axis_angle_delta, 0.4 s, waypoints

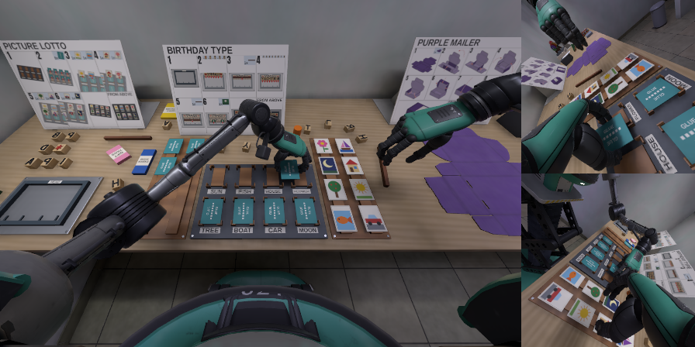R 397 -333 169, 1 0 -100, 0 100 0, 44, tips 15 17 124, 24 76 125, 6 77 125, -10 40 67, -21 39 59. L 452 -91 56, -1 -1 -100, -1 100 -1, 52, tips 15 -13 125, 23 -80 126, 7 -80 125, -10 -41 58, -22 -41 53. Base. Head 0 48. Camera 127 0 493, 57 0 -82, 0 -100 0

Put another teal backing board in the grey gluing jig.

right rotation: 0.99 0.00 -0.13 0.1; thumb: 0.0 0.1 0.1; index: 0.0 0.0 0.0; middle: 0.0 0.0 0.0; ring: 0.0 0.1 -0.1; little: 0.0 0.0 0.0
left position: -0.5 -3.9 -1.0; rotation: -0.66 -0.71 0.25 0.4; gripper: 3.8; thumb: 0.0 -0.6 0.0; index: 0.0 0.3 0.0; middle: 0.0 0.3 -0.1; ring: 0.0 0.1 0.1; little: 0.0 0.0 0.0
base: 0.0 0.0 0.0
head: 0.0 -0.1
